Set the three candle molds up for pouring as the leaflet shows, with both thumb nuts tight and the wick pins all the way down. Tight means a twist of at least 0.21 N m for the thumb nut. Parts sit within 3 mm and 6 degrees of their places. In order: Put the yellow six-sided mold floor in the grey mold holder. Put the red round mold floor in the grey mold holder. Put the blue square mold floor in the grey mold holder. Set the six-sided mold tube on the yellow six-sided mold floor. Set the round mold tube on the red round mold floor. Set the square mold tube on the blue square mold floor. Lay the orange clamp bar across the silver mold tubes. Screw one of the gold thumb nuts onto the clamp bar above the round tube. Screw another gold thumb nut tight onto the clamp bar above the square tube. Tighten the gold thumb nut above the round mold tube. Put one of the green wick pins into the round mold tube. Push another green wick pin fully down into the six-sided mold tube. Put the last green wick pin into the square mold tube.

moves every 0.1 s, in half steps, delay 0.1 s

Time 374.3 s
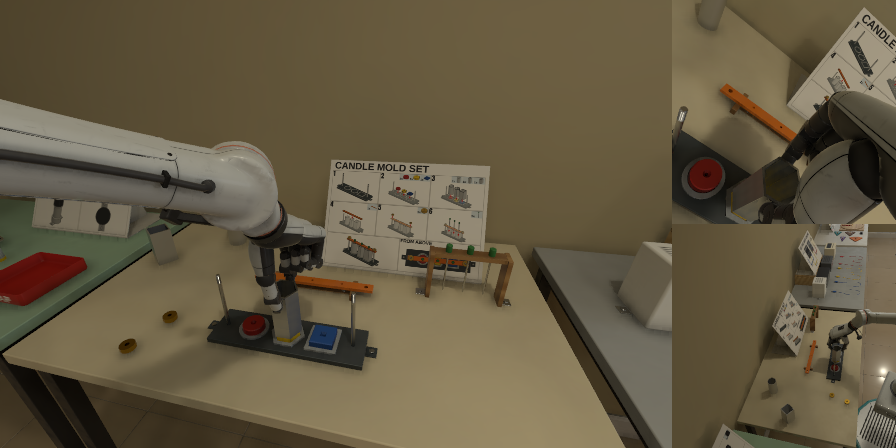C526 R474594366500600500521500598029t521531676i521598678m509564589r486561579l469559572e408497259

R501512498
R500508500
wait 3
R501500498t500513498i502487498
R501502498t499500500i500499500
Rt500499500i500501500
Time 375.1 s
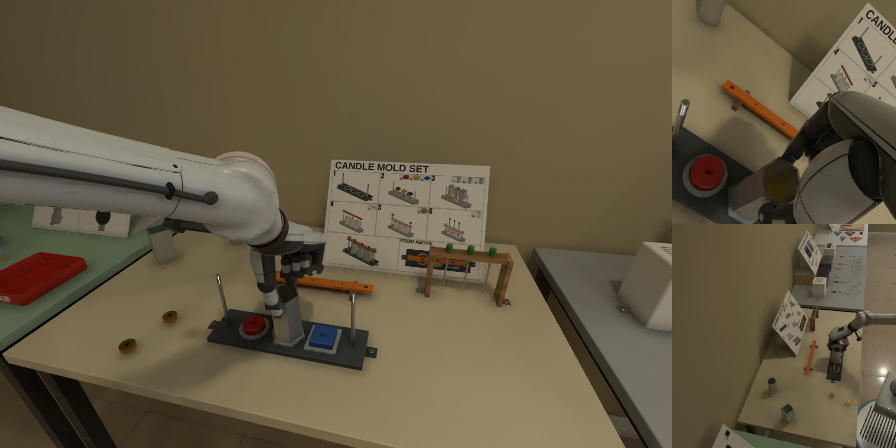C526 R474597366500600500521500598031t520529677i521600678m509564589r486561579l469559572e409497259

Rt500498500i500501500
Rt500498500i500501500
Rt500497500i500502500
Rt500493500i500510500m500498506r500500504l501498504
Rt501495500i501510499m500499508r500498505l500498504
Ri501506500m500499508r500497510l501497508
Rm500500509l501498506
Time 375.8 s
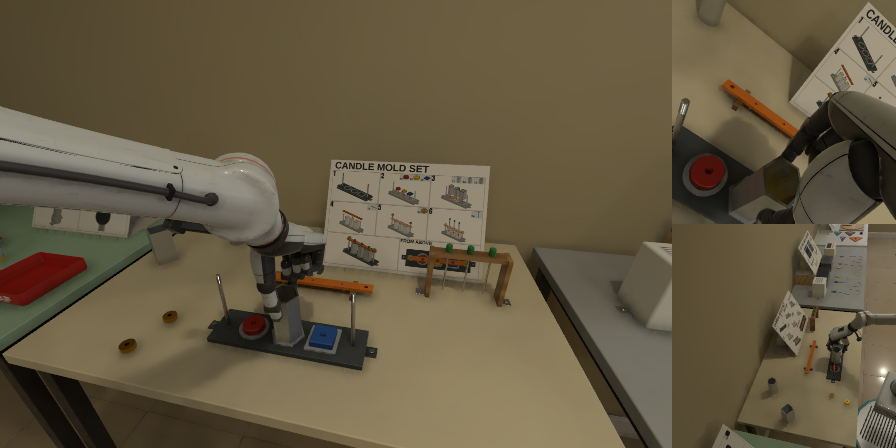C526 R474597366500600500521500598043t521523677i521610678m509563596r486559584l469557576e409497259

R500494500t500498500i500501500m500499508r500500505l501500504
R500476500t500493500i500507500r500500503l500500502
R497456501t500487500i500513500m500500503r500500503l500500503
R489450517t500486500i500514500
R480452537t500490500r500499502l501500502
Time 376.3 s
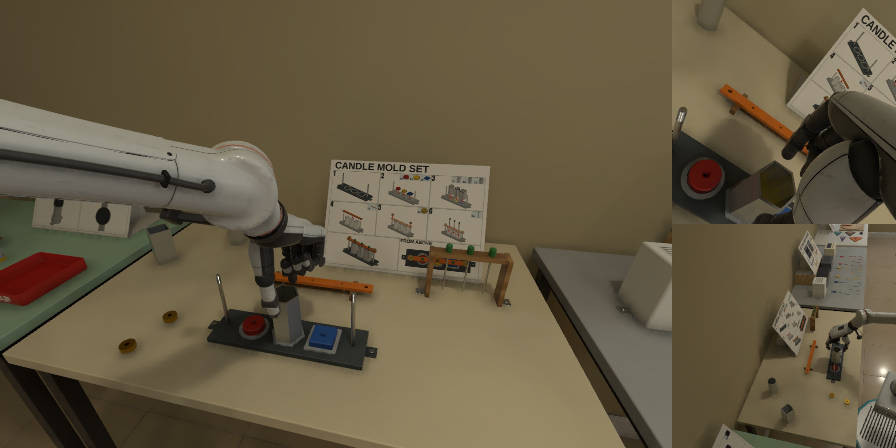C526 R474591366500600500521500598057t521513677i521620678m509562605r486558592l469556583e408497258

R466462561497500501500
R453468582
R449478591i500501500
R448482593
R447488594
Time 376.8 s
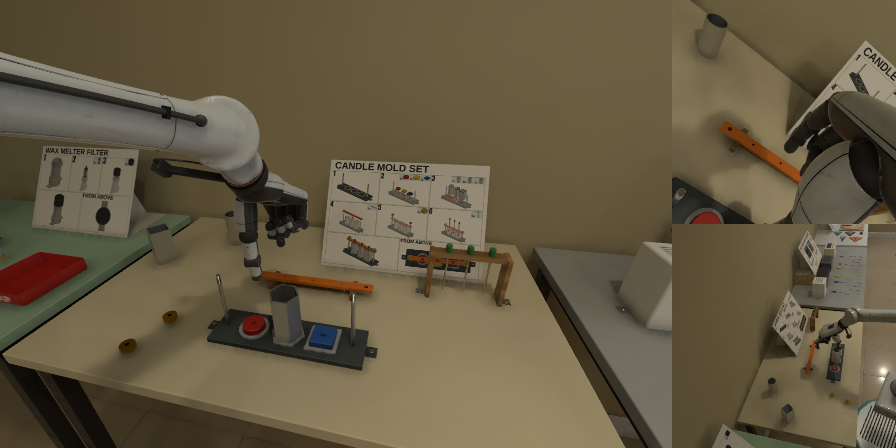C526 R463582387500600498521502598067t521506677i521627678m509562605r486557594l470556584e416496266

R446490596
R446494592
R445496593
R448498593
R447498594504502500500
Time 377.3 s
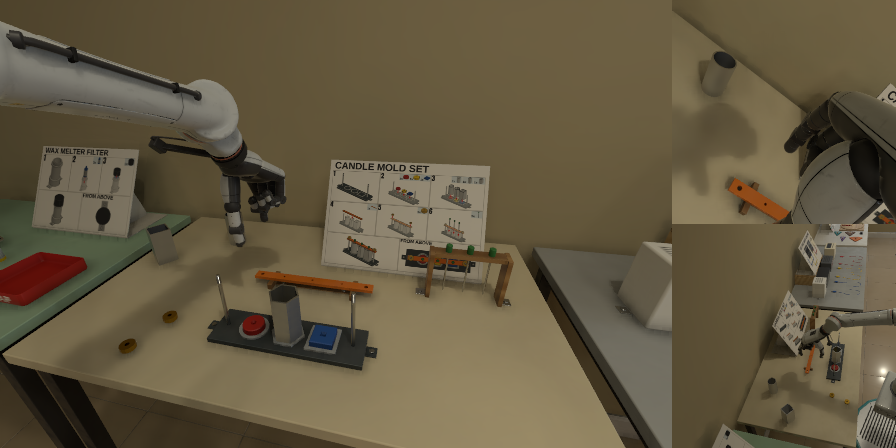C526 R448580413500600498521502598067t521506677i521627678m509562605r486557594l470556584e421497285

R447502594
R448504593
R448506593
R449508591
R448512593
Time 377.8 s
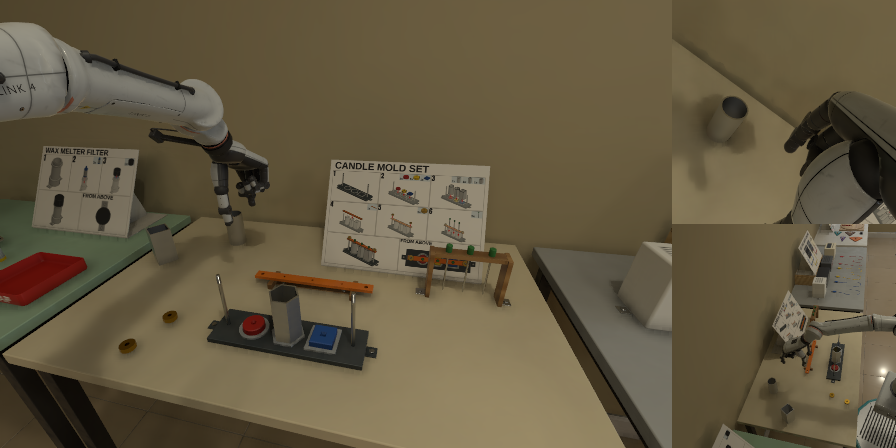C526 R434581440501600498522502598067t521506677i521627678m509562605r486557594l470556584e421504308

R450514593
R452520590
R454528584
R466536561
R479536539
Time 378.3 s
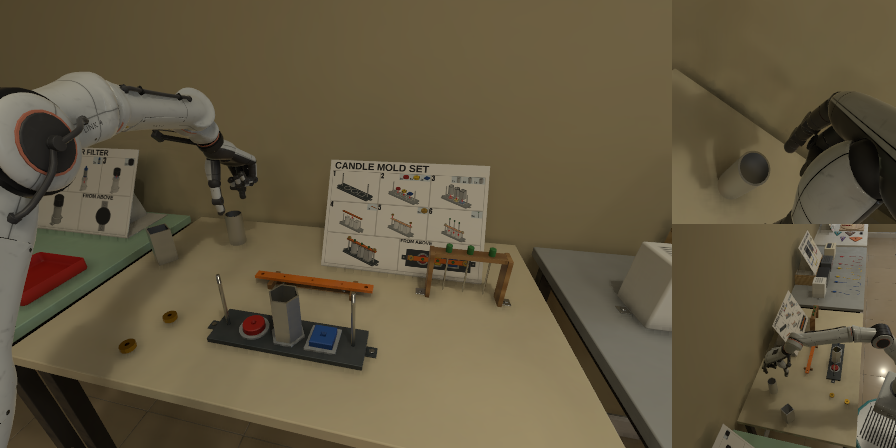C526 R420587465501600498522502598067t521506677i521627678m509562605r486557594l470556584e417519330

R492520516
hold
R504496497
hold
R501502498t500503500i500498500
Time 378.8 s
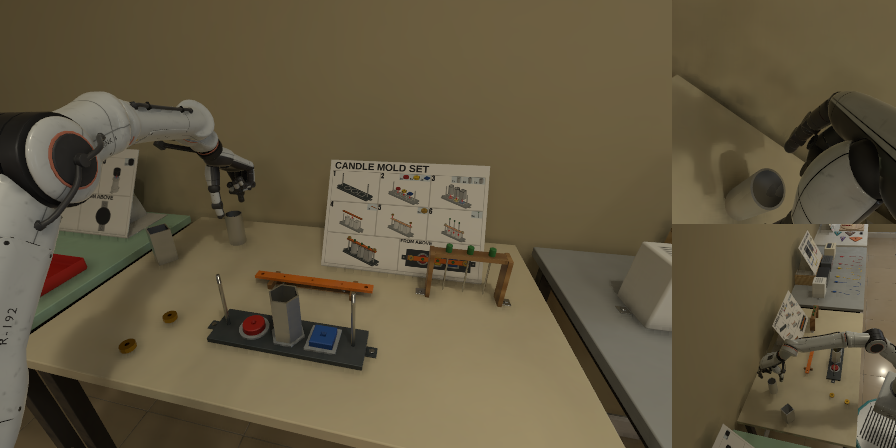C526 R418591468501600500522500598067t521506677i521627678m509562605r486557594l470556584e417521332

R502518496t500508500i500492500
R504534497t500512500i500489500
R503538499t500511500i500489500
R501532498t500510500i500488500
R500520496t500510500i500488500
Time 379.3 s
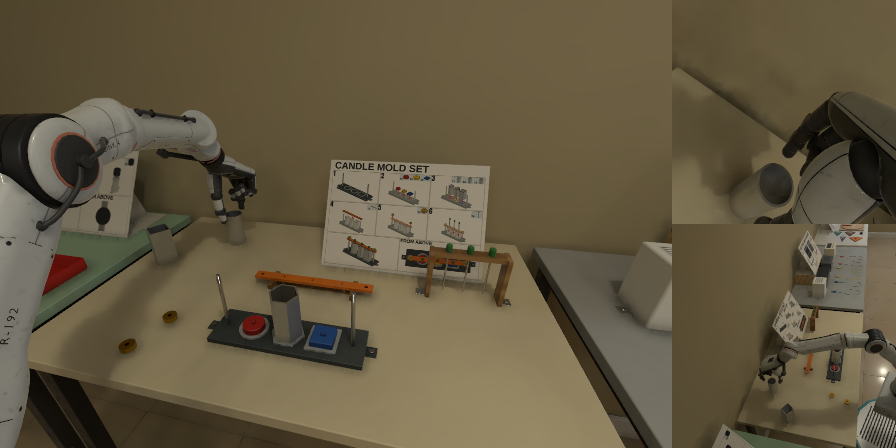C526 R419598469501600500522500598049t521518677i521615678m509562605r486557594l470556584e417521332

R500508496t500509500i500488500
R501500498t500509500i500488500
Rt500509500i500494500
Rt500504500i500498500
Rt501511498i502487497m500500498r500501498l500500499
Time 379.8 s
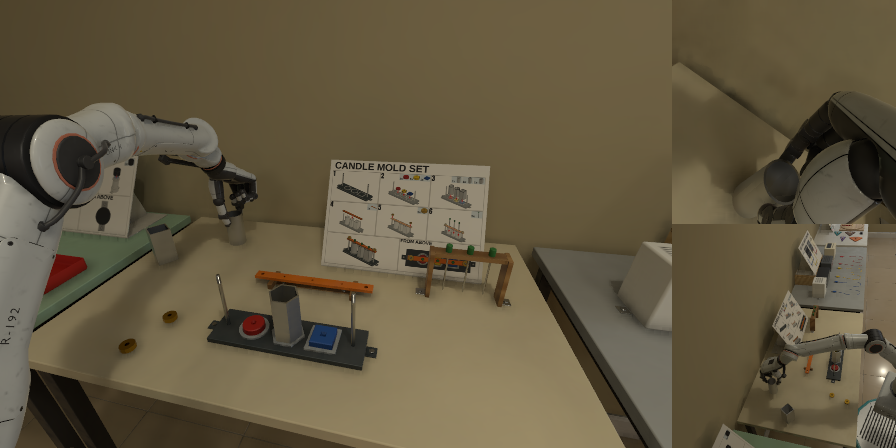C526 R418601469501600500522500598030t521530677i521601679m509562605r486557594l470556584e417522332

Rt502524494i504473492m500499495r500500496l500500496
Rt503533490i505464488r500500496l501500496
Rt503534490m500500495r500500496l501501496
Rt503536490i504463488m500500495r500500496l501501496
Rr500500496
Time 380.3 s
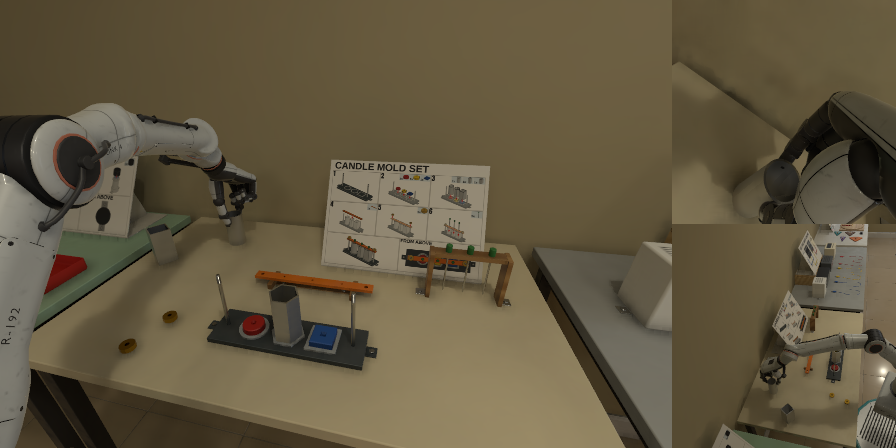C526 R418601469501600500522500598027t521532676i522598678m509561599r486557589l470556580e417522332

Rm500500496r500501496l500501497
R500496496t504534491i506466490m500500496r500501496l500501497
R500494496t503531492i505469491m500500496r500501496l500501497
Rt503528493i505471492m500501496r499501496l500501497
Rt503526494i504474493
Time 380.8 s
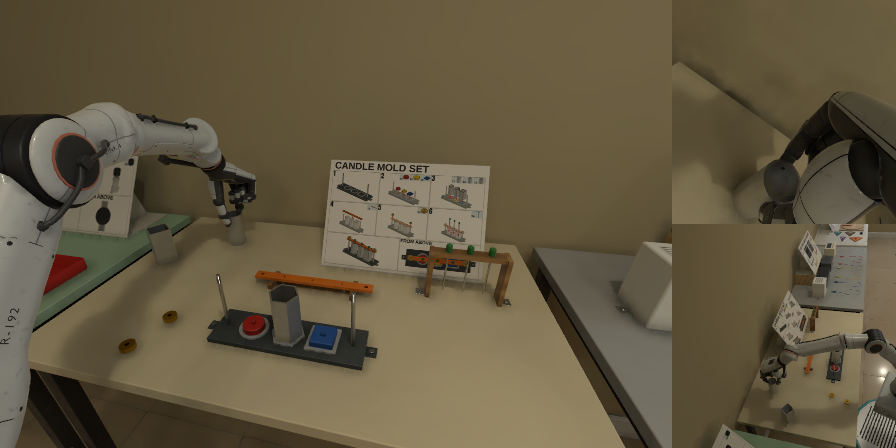C526 R418601468501600500522500598027t521531676i521598678m509561592r486558582l470558574e417521332

Rt502524494i503475493m500502498r499502498l500501498
Rt502523495i503476494m500502498
R503486495t502522495i503477494r500502499
R504464491r500502499
R512448475
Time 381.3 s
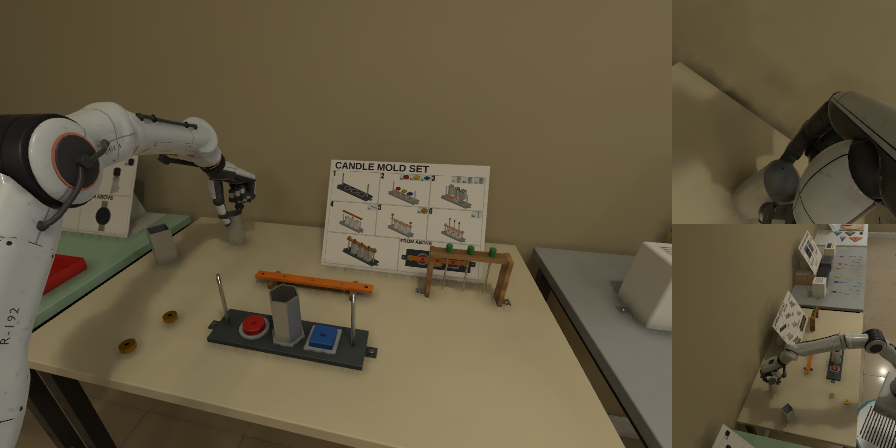C526 R419599468501600500522500598029t521531676i521598678m509564589r486560580l469559572e417520331

R525442450t502524495i503476494
R535450428
R540458413i503475493
R544470406
R545476404500500500500
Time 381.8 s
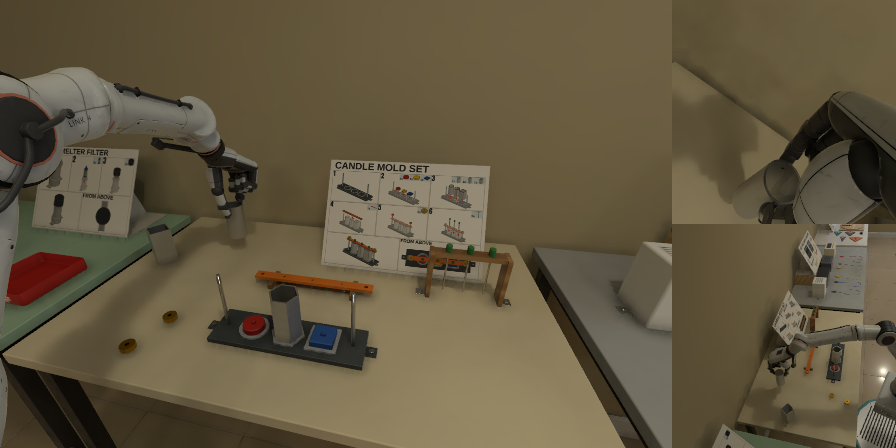C526 R427586451501600501522499598029t521531676i521598678m509564589r486561579l469559572e420506312

R545482404i503477494
R543484403
R544488401
R544490401
R544494401
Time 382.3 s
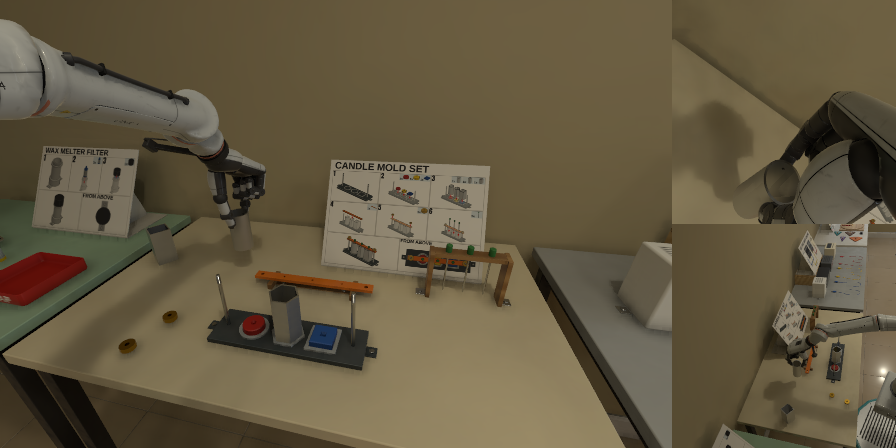C526 R438582425500600502522498597029t521530677i521598678m509564589r486561579l469559572e421497287

R542496400
R539500401
R539502401t502523495
R540506399
R537510402
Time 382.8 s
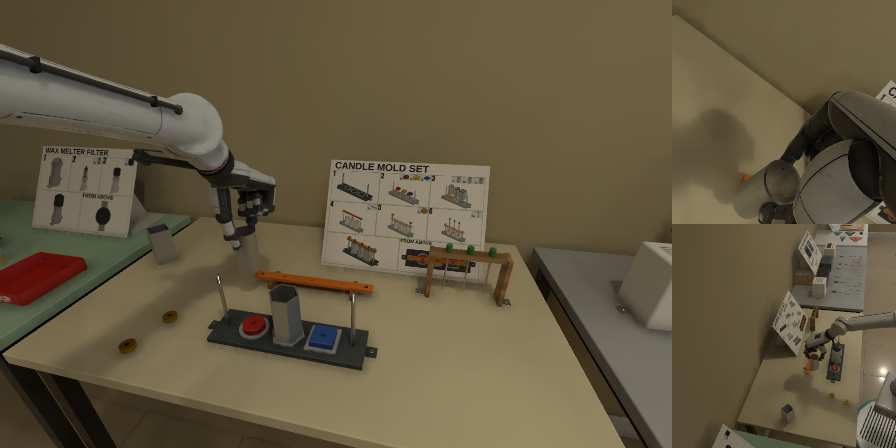C526 R449583398500600502522498597029t521530677i521598678m509564589r486561579l469559572e416496265

R532518402
R527524404
R518528418
R509530436
R504522460
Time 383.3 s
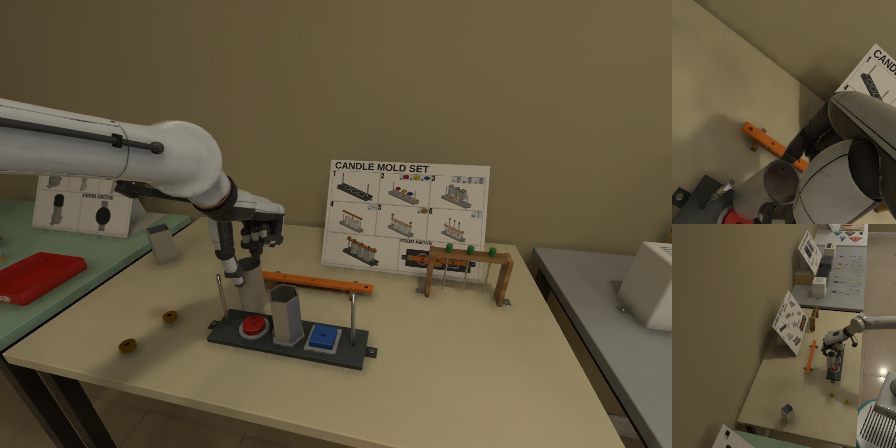C526 R456589373500600502522498597029t521530677i521598678m509564589r486561579l469559572e407499249

R502510483
hold
hold
hold
hold
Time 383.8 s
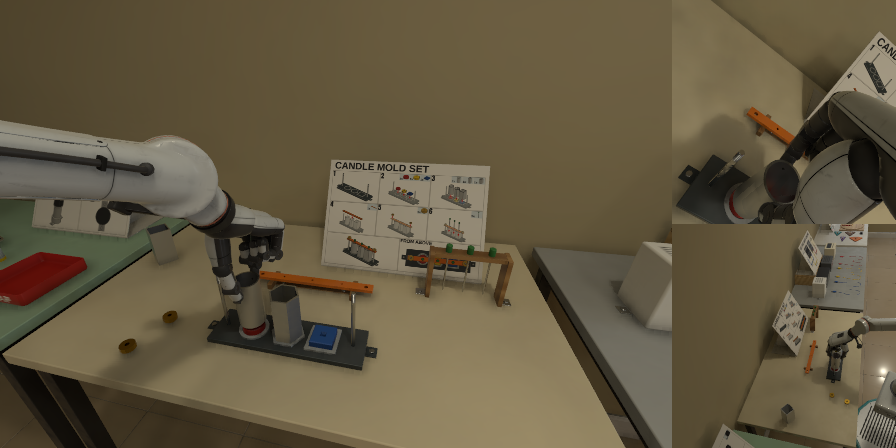C526 R456591370501600501522499597029t521530677i521598678m509564589r486561579l469559572e406499248

hold
R502500501
hold
hold
hold
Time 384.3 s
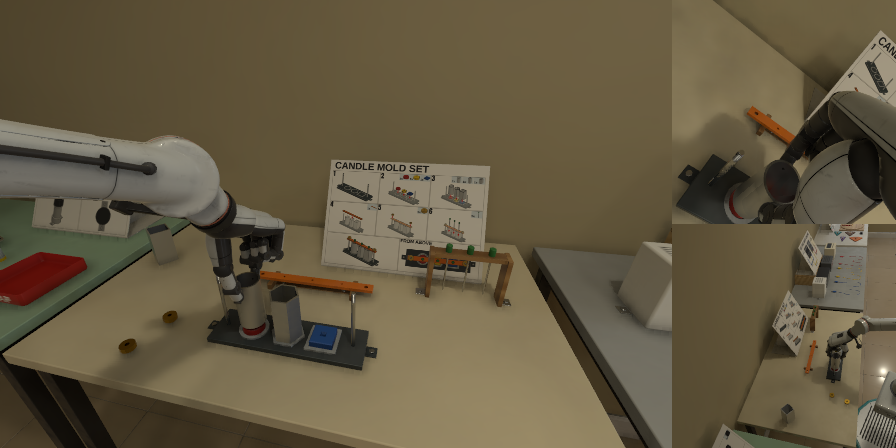C526 R456591370501600501522499597029t521530677i521598678m509564589r486561579l469559572e407499249

R500502500
R500506500499500502500
R500510500
R500512500
R501514498
R501514498
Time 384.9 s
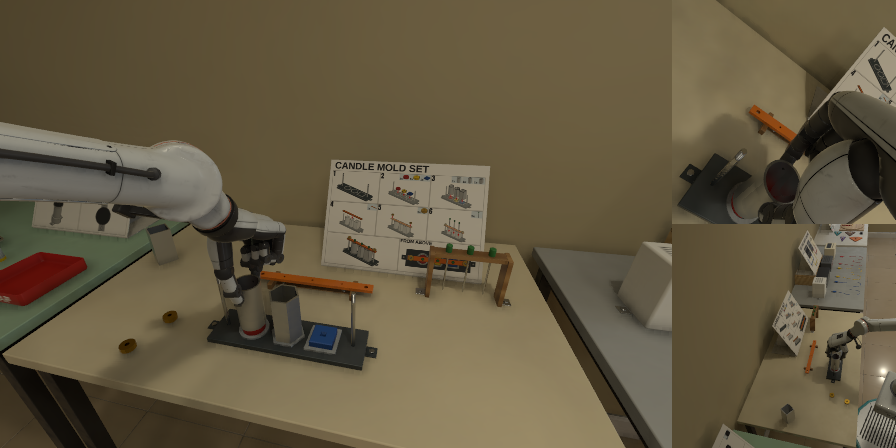C526 R456594370500600500522500597029t521530677i521598678m509564589r486561579l469559572e407498250

R501512498
R500508500
hold
hold
hold
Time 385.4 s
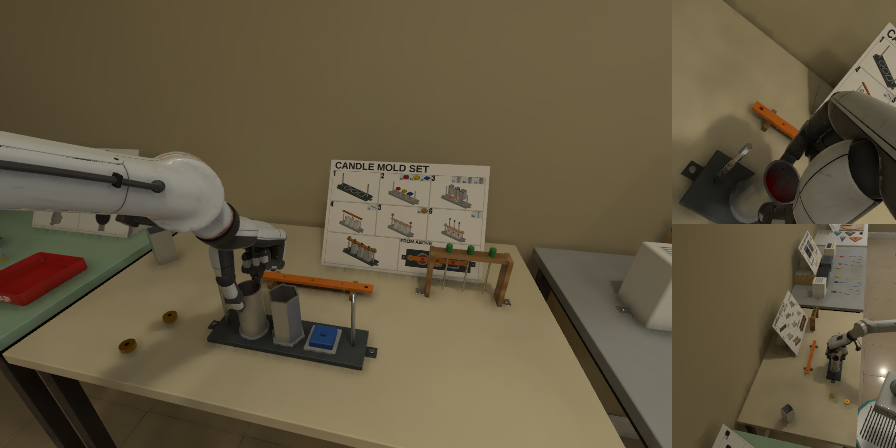C526 R456597370500600500522500597029t521530677i521598678m509564589r486561579l469559572e408498251

R501500498t500512498i502488498
Rt501500500i500499500
Rt500499500i500501500
R500500500t500498500i500501500
Rt500498500i500502500
Rt500498500i500502500
Rt500493500i500510500m500498506r500498505l501498505
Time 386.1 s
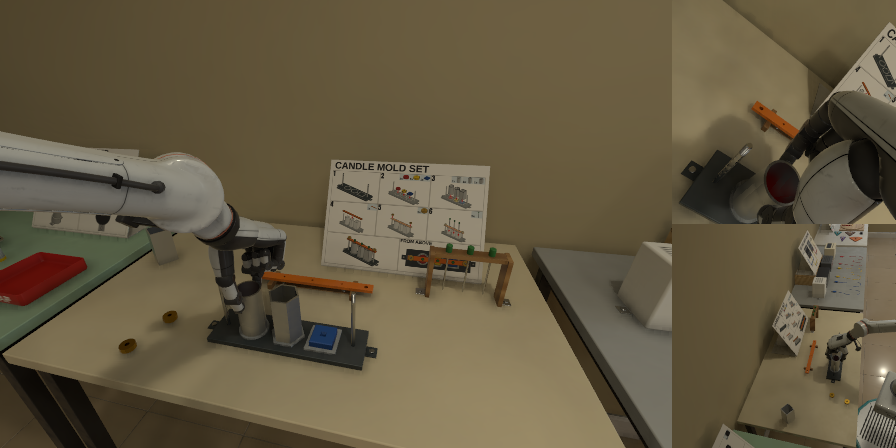C526 R456597370500600500522500597034t521527677i521601678m509564589r486561579l469559572e408498251

Rm500497510l500498504
Rt501497500i501507500m500498512r500497510l501497508
Rm500500509l500499505
R501496498t501500500i500501500m500501506r500500505
R501476498t500494500i500507500m500500504r500500503l501500502
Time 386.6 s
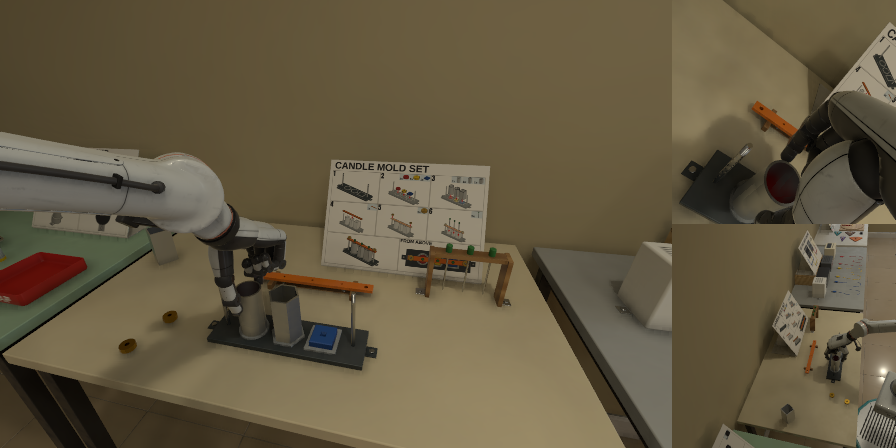C526 R456597370500600500522500597043t522522677i521610678m509562602r486557590l469556580e408498251

R497454501t499488500i500512500r500500503l501500502
R486440511500506500500t499485500i500515500l501500502
R471438524500510500500r500500502l500500503
R450446542500512500500
R433460559500514500500
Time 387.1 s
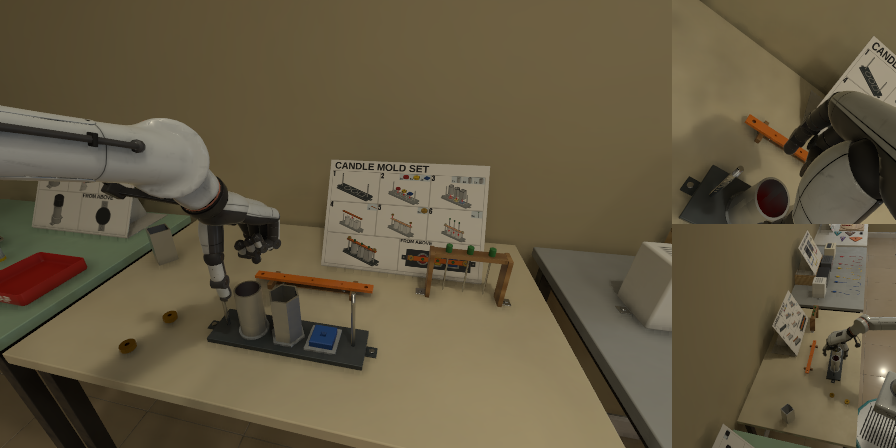C526 R451583374500600501527499596066t521507677i521626678m509561605r486558593l470556584e409499247

R425472568500516500500
R420478568500516500500
R420486568500516500500
R420492568501516503500
R420496568501516503500
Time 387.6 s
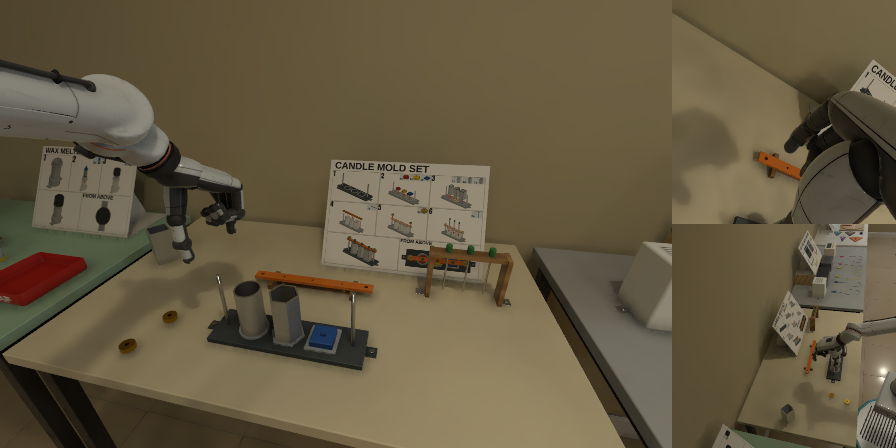C526 R430577393501600500542500591067t521506677i521627678m509561605r486558594l469556585e418496261

R423498567502516501500
R420500568502514501500
R420502568502514501500
R423506567502516501500
R420508568502516501500
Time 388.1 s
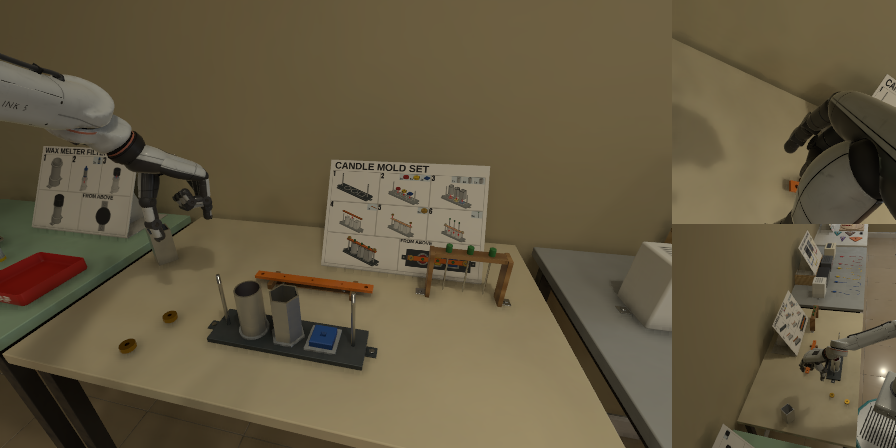C526 R408577412501600500556500583067t521506677i521627678m509561605r486558594l469556585e414497284

R420512568502514501500
R421514566502514501500
R424516565502514501500
R424520565501514503500
R425528563501516503500
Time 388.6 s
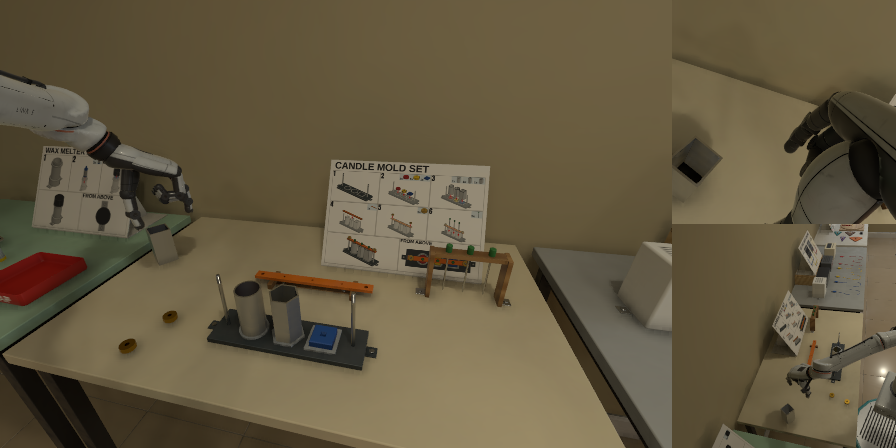C526 R386581431501600500568499574067t521506677i521627678m509561605r486558594l469556585e402507310

R432534558502514501500
R450538542502510501500
R470536525502508501500
R488520512
hold
